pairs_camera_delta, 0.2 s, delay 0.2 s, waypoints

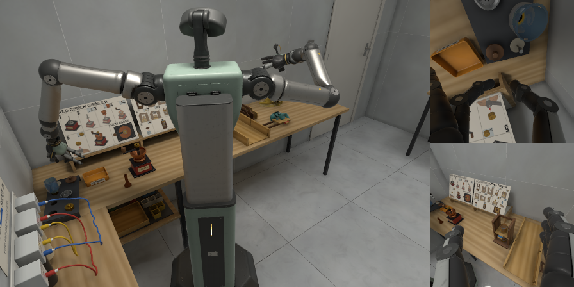R 263 -449 1542, -81 8 58, 47 -52 71, 126, tips 0 -75 145, 23 74 147, 0 74 147, -23 74 147. L -829 91 1428, -19 65 74, -98 -5 -21, 24, tips 0 21 145, 23 -102 129, 0 -20 146, -23 -102 129. Base. Camera 997, -3 -85 -52

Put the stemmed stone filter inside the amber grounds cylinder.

R: position x=+0 y=+0 z=+0 rotation rx=+0.1 ry=+0.0 rz=+0.0 index index_x=+0 index_y=+0 index_z=+0 middle middle_x=+0 middle_y=+0 middle_z=+0 ring ring_x=+0 ring_y=+0 ring_z=+0 | L: position x=-64 y=+56 z=+22 rotation rx=+2.5 ry=-1.5 rz=-10.0 grip=-1 thumb thumb_x=+0 thumb_y=-1 thumb_z=+0 index index_x=+0 index_y=+0 index_z=+0 middle middle_x=+0 middle_y=+0 middle_z=+0 ring ring_x=+0 ring_y=+1 ring_z=+0 | base forward=+0 left=+0 turn_left=+0.0
